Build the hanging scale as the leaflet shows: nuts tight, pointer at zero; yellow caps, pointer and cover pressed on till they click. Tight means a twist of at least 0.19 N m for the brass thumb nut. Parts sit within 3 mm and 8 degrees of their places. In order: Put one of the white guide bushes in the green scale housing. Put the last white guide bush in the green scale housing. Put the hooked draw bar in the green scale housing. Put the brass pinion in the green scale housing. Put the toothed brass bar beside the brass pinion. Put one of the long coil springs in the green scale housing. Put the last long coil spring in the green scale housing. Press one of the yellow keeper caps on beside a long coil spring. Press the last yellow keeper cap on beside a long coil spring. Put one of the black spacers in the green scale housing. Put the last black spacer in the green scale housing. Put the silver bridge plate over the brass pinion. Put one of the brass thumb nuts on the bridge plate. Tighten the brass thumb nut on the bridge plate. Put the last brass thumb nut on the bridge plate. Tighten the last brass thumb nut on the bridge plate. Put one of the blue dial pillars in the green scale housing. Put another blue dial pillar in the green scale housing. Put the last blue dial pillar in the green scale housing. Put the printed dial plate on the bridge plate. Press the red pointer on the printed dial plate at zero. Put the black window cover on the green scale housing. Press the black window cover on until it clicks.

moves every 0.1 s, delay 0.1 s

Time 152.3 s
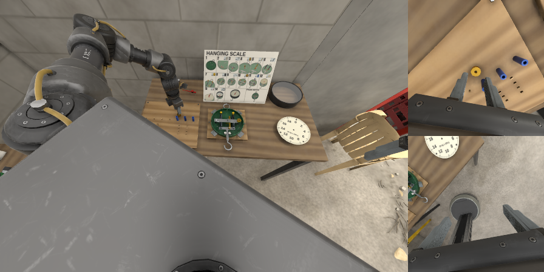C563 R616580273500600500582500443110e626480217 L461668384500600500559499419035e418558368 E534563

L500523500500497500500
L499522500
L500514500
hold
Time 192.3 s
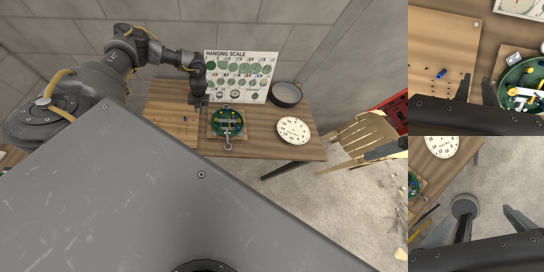C563 R616580273500600500582500443110e626480217 L492663378500600500599500487024e442564372 E534563

L450505489500508501500
L461509492499506501500
L479510495
L492509498
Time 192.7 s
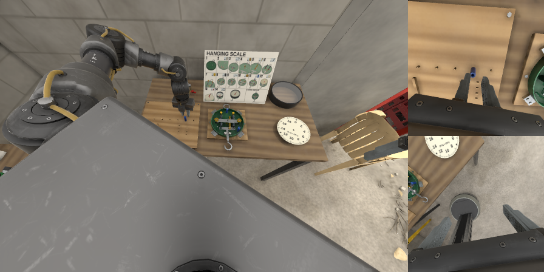C563 R616580273500600500582500443110e626480217 L473665374500600500597500477024e424564369 E534563

L500505500500500500500
hold
hold
hold
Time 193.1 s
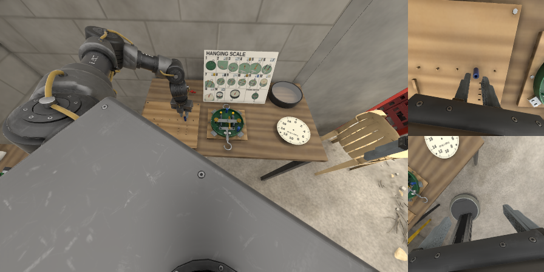C563 R616580273500600500582500443110e626480217 L472667374500600500597500477024e421565368 E534563

L500507500
L501514501
L500517500e507506501
L500515500e505507500
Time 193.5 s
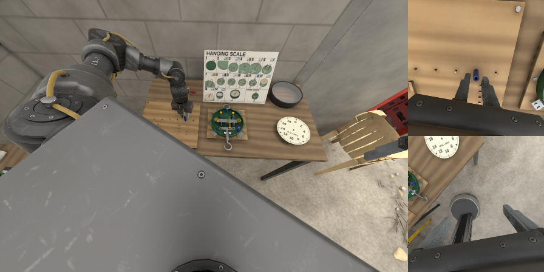C563 R616580273500600500582500443110e626480217 L473671374500600500597500477024e423566368 E534563

L501509500e502504500
L500504500
hold
L500499500500500500476
